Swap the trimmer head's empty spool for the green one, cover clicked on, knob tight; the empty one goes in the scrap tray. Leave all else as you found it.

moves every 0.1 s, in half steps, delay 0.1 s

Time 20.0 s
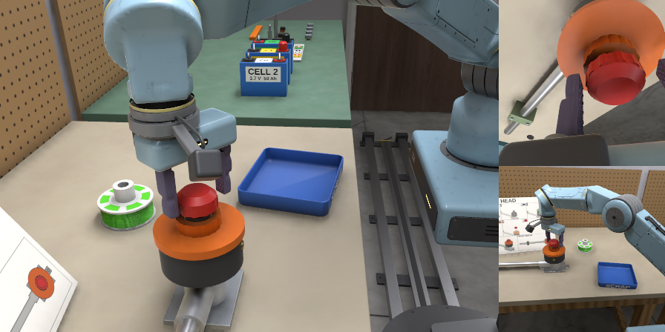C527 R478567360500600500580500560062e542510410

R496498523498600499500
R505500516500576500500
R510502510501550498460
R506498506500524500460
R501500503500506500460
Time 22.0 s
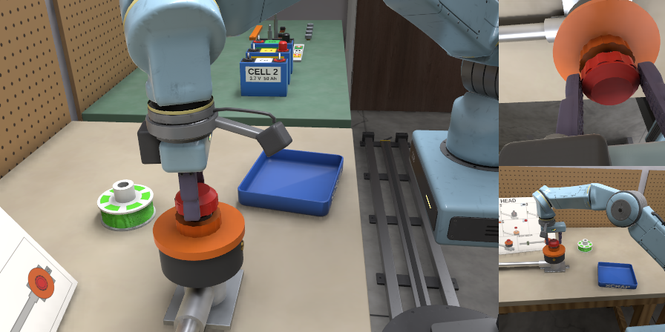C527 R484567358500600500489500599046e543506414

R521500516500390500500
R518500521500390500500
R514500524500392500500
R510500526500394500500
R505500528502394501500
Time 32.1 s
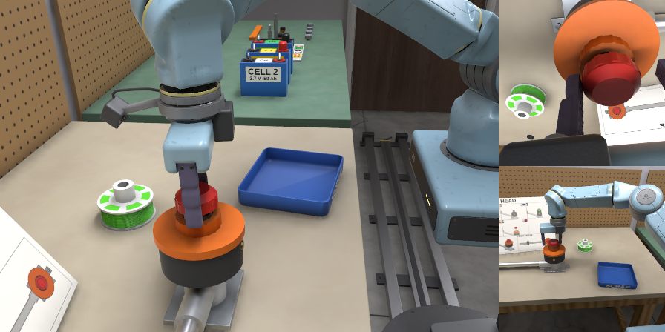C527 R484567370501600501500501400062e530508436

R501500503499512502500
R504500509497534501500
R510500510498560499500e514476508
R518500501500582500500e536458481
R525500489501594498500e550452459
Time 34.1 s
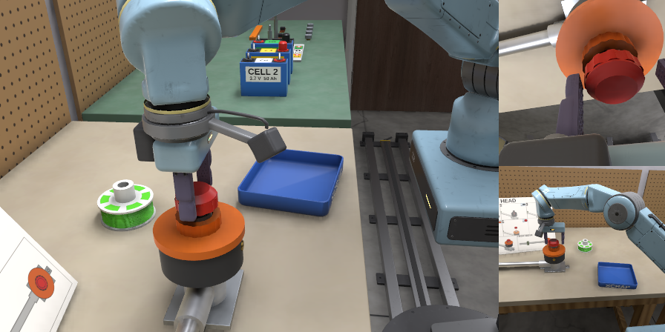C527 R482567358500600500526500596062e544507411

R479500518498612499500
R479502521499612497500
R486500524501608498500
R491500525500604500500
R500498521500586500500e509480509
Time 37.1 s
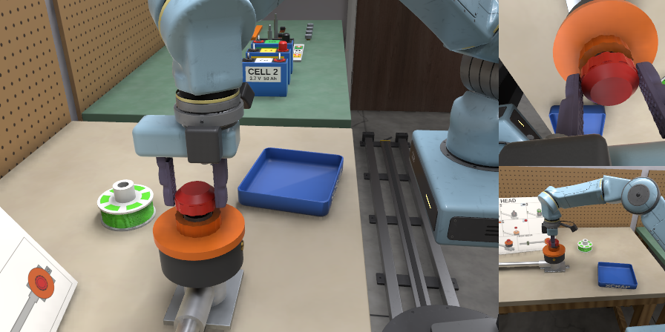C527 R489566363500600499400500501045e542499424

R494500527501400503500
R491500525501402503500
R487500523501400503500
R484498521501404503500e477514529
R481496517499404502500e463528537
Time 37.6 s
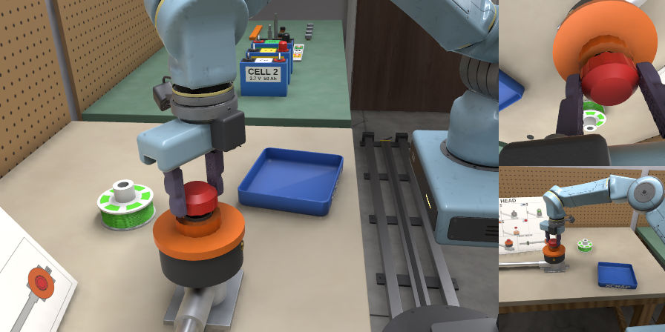C527 R488567368501600500442501418045e538499430

R479494513499404502500e455542539
R481494510499426502500e465538531
R489498508499466502500e482520515
hold
R494498506502500501500
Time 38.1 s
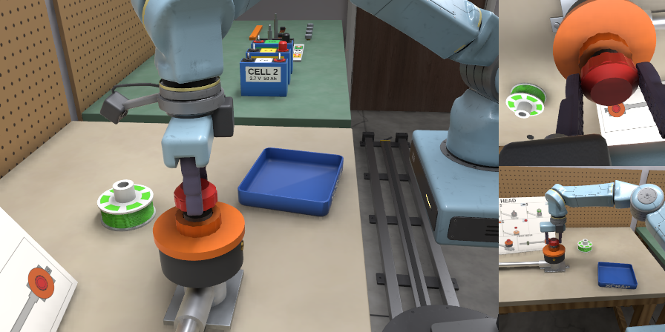C527 R484566370500600499500499400045e530507437

hold
hold
R497488505
R499478506499504502500
R509474509500514500500
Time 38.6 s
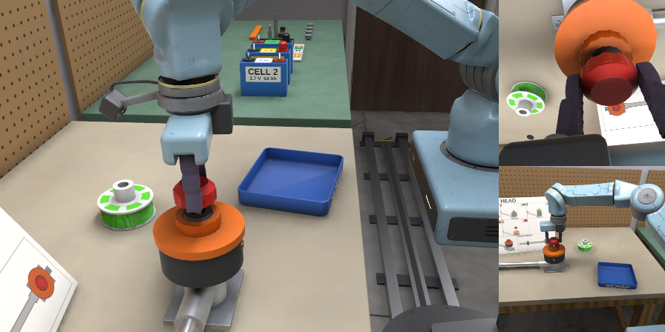C527 R484564370500600500499500400045e530507437

R523482513500526500500
R541498521500544500500e526452528
R559514530500562500500e542432528
R569530536501574498500e557426518
R572544540501578498500e567428503
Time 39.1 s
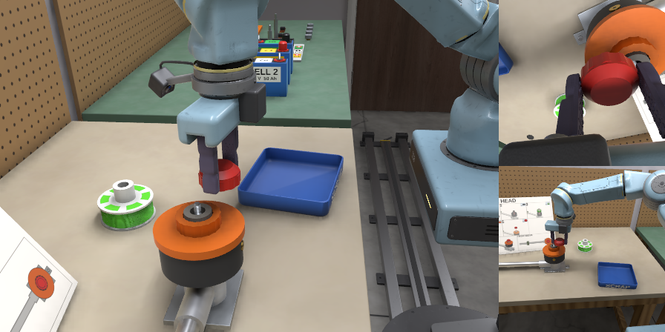C527 R495564376500600500460500408045e536496443

R573554538500578500500e571434487
R571558537500580500500e563448482
R565566536498578499500e542470487
R561576534498578499500
R552576529500570500500
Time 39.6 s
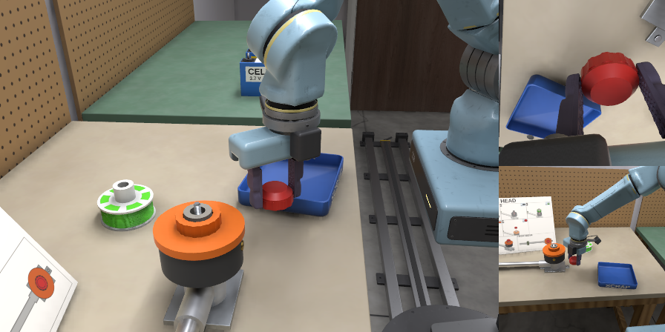C527 R513580387500600500408500460045e552481440

R540574522501558498500
R524566514501542498500
R513554505500528500500
R506536501500516500500
R502522501
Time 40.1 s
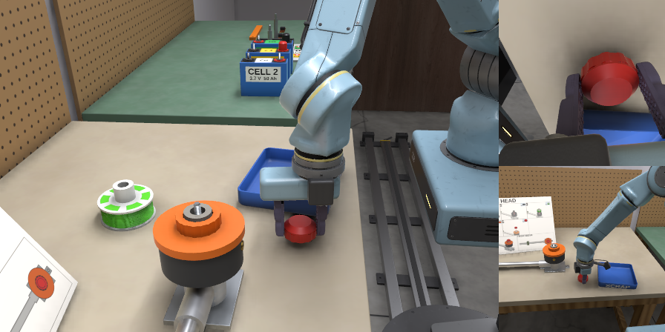C527 R522598391500600500400500502045e552483434

R500512500
R500506500499500502520
R500504500
hold
hold
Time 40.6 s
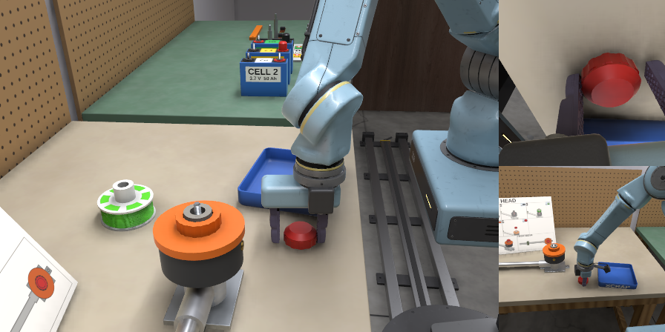C527 R522600391500600499400500504058e551485433

hold
hold
R504484500
R507466499500500500507
R502446497
R491434491
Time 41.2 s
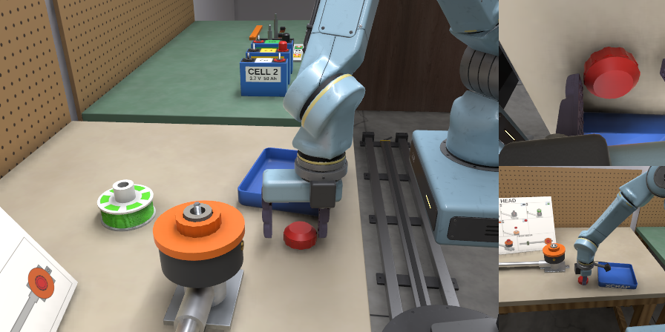C527 R523597391500600499400500503067e553483434

R475424479
R462420465
R449426456501498498500
R443432450
R437438444
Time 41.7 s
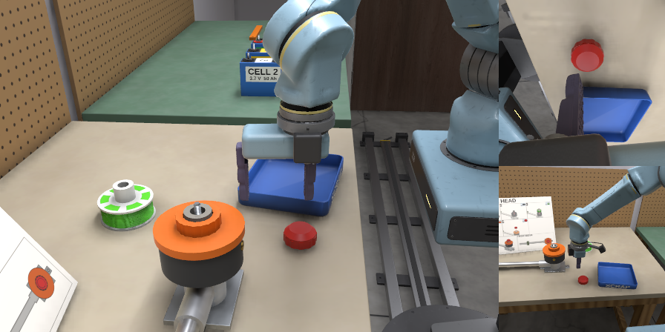C527 R515577384500600500400500503072e557479436

R435446443
R433456444
R435468443
R447488455
R463508468
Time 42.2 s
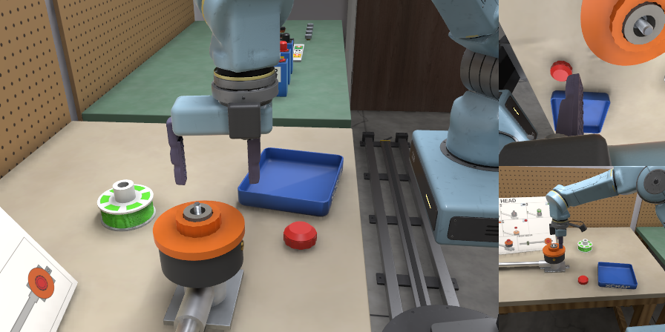C527 R497563369500600500400500503072e549489427

R479528484
R492540493
R498542499
R498534499
R496522500
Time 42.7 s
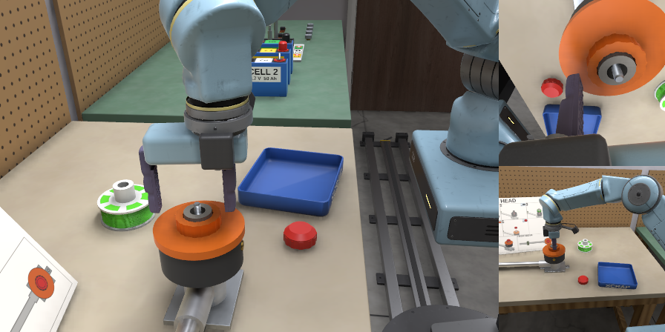C527 R492570364500600500400500503072e544497422

R492510502
hold
hold
R500500500500502500460
R500500500500502500460
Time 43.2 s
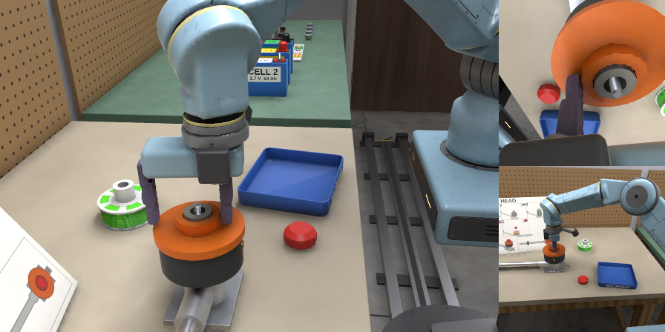C527 R490573364500600500400500503072e543498422

R500500500500500500460
R501500498500498500460
R500500500500500500460
R503500499500500500490
R503500499500500500490
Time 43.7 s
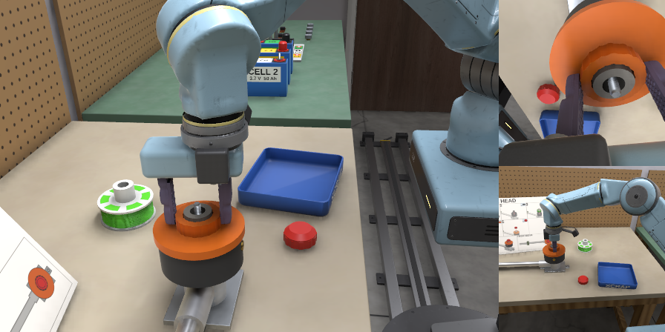C527 R490573364500600500400500503050e543499422

R503500499500500500490
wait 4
R501492498
R498482499
R498470499
R499466502
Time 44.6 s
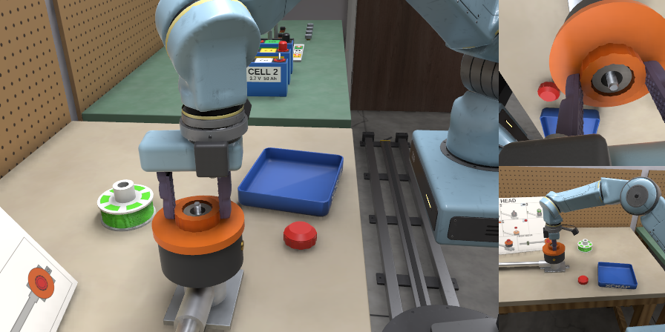C527 R490570364500600500400500503050e544498422

R499452502
R500446504
R498456515
R498470533
R495490559
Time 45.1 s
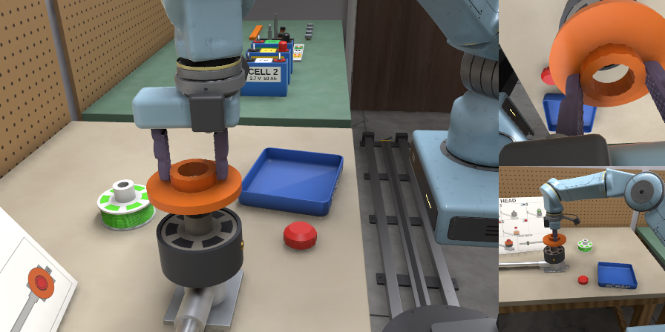C527 R490559367500600500400500503050e546495423

R492508580
R491528591
R492544592
R493556583
R492566576
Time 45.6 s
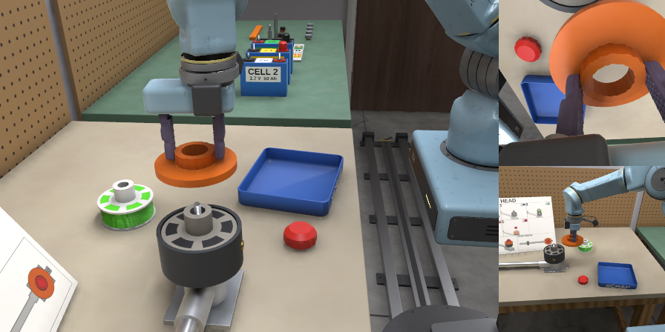C527 R488565389500600500400500503050e547487437

R495578563
R495588554
R495588538
R498580524
R499566513
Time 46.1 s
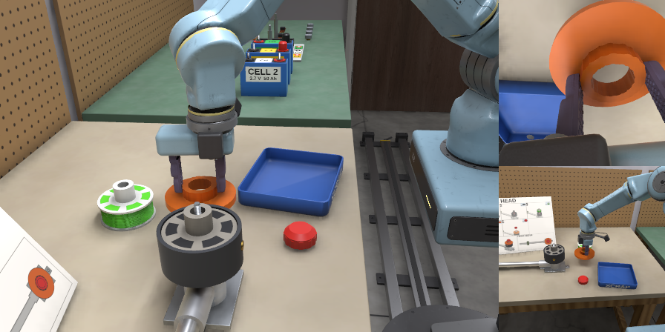C527 R486587404501600500400501503050e541490445

R499548506
R500532500
R500520500
R500510500
R500504500500500500521
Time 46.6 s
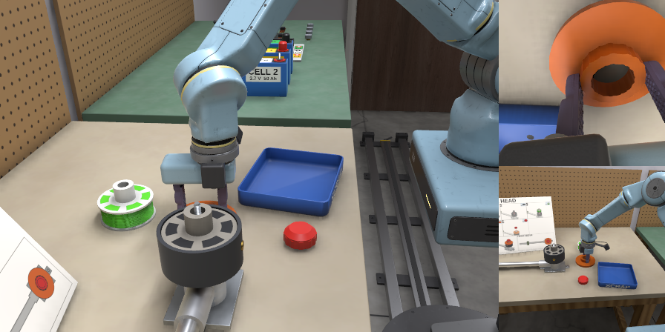C527 R486598405500600500400500503050e537495444

R500502500
hold
hold
hold
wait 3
R504486500
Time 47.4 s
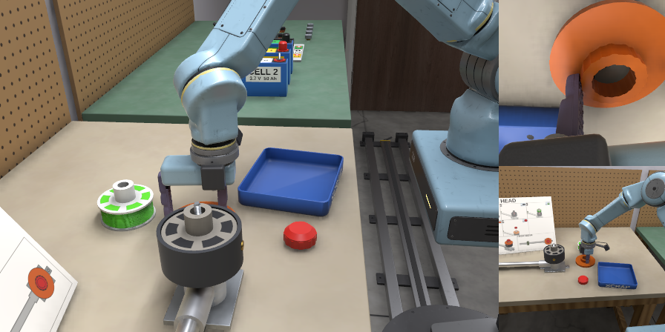C527 R486598405500600500400500503071e537496444

R508468498500500500479
R508450490
R503440479
R503432458
R502428439
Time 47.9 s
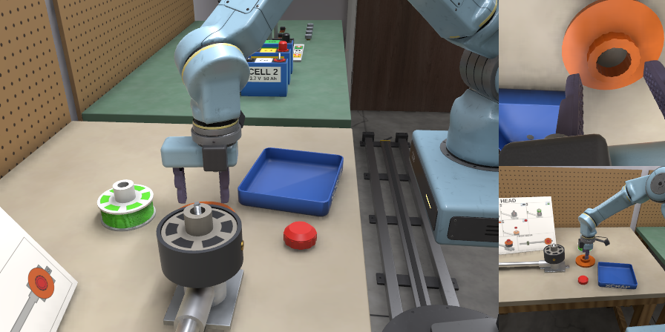C527 R487588403500600500400500503050e541491444

R502428426
R503434421
R504440418
R504446415
R503456417
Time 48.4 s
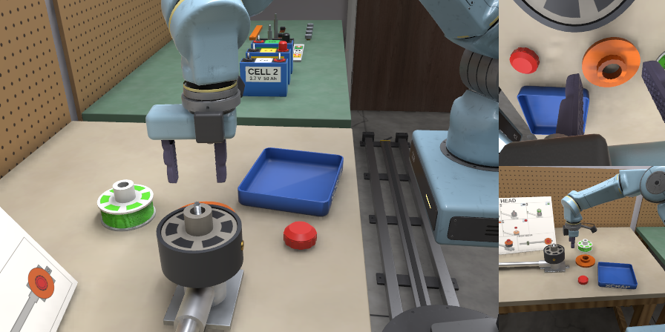C527 R488570383500600500400500503050e545490434

R502470423
R502488439
R501510462
R501530482
R501542494
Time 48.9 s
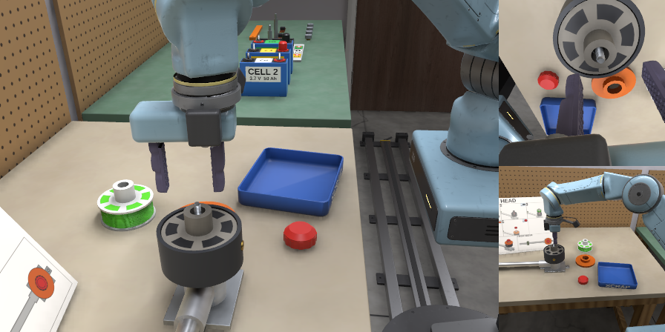C527 R489564365500600500400500503050e545497422

R501542498
R498536499
R495522502
R492510502
hold
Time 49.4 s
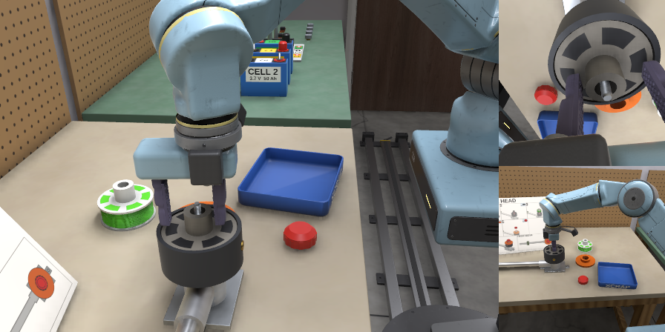C527 R488573364500600500400500503050e543500421

hold
R500500500500500500460
R500500500500500500460
R500500500500500500460
R500500500500500500464
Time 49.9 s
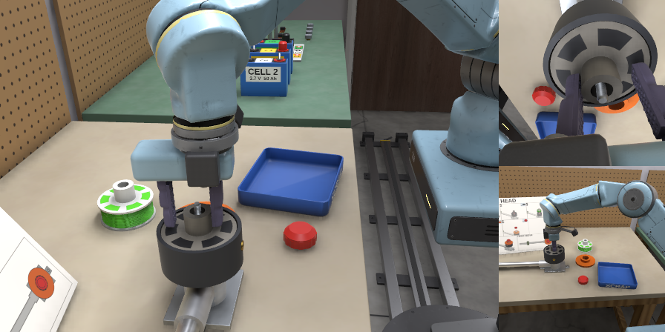C527 R488574364500600500400500503035e542501421

hold
hold
hold
hold
R498486499
R498470499
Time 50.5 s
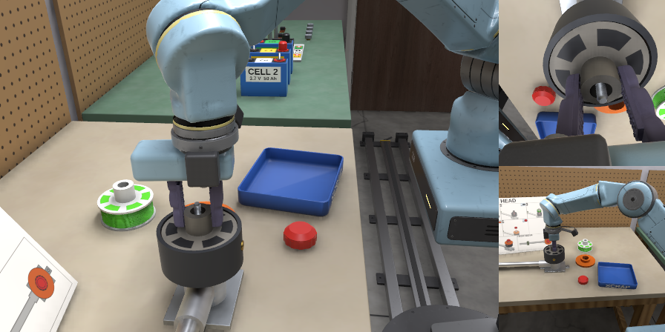C527 R488574364500600500400500503030e542501421

R500452500
R500438500
R500430500
R501432503
R507444516
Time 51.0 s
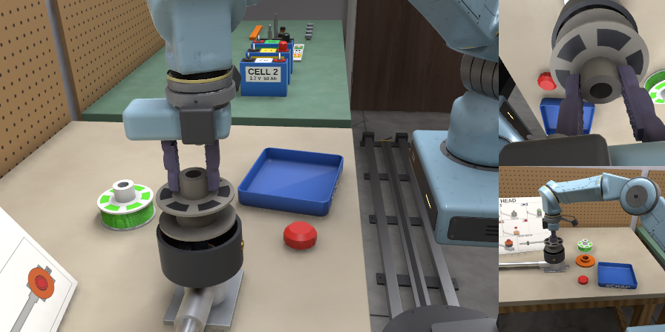C527 R487560364500600500400500503030e545497421

R517460532
R529472559
R538482583
R545490596
R547500597
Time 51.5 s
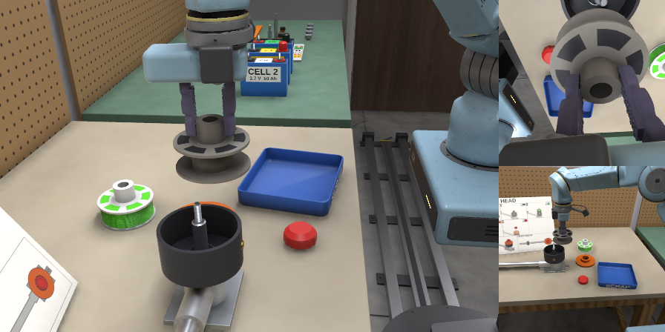C527 R493550377500600500400500503030e552485432

R547508597
R545512596
R543520595
R545526596
R543534592
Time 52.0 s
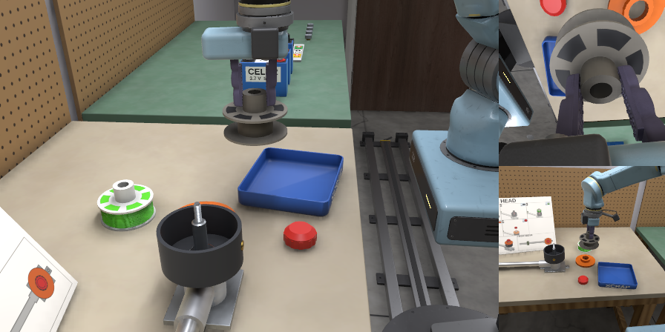C527 R506552404500600499400500504030e567470449

R542542590502500501500
R538554583
R535566577
R528576561
R520580546
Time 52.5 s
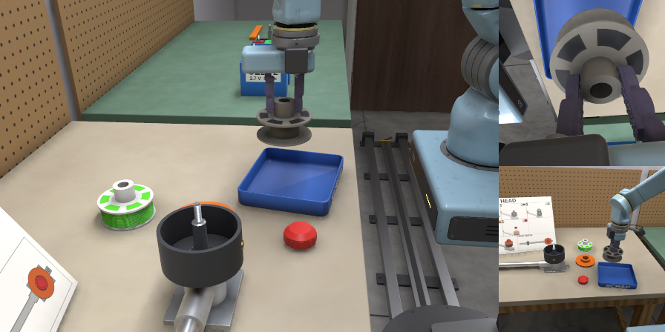C527 R517566427500600500400500503030e575465458

R510566524
R504546509
R502522501
hold
hold
